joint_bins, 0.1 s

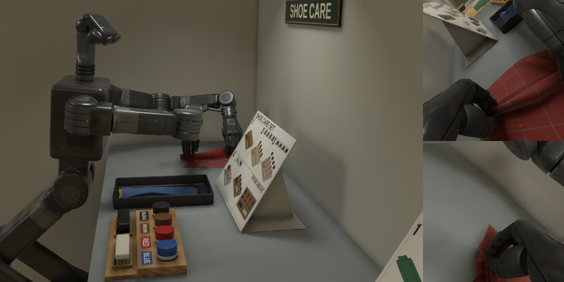R joints 88 -5 -93 78 90 -48 -11, 391 236 33, 0 2 -100, -4 100 2, 0, tips 15 40 124, 21 56 125, 3 54 125, -12 51 122, -27 52 110. L joints 74 40 -60 64 104 -83 -70, 567 236 38, 0 -2 -100, -3 100 -2, 0, tips 16 -44 123, 21 -57 125, 4 -55 125, -13 -51 122, -27 -53 109. Torso joints 236. Base. Camera 244 -1722 602, 12 96 -25, 99 -13 0

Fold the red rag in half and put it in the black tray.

128 128 128 128 128 128 128 0 128 128 128 128 128 128 128 128 128 128 128 128 128 128 128 128 128 128 128 128 128 128 0 128 128 128 128 127 128 129 127 128 128 128 128 128 128 128 128 128 128 128
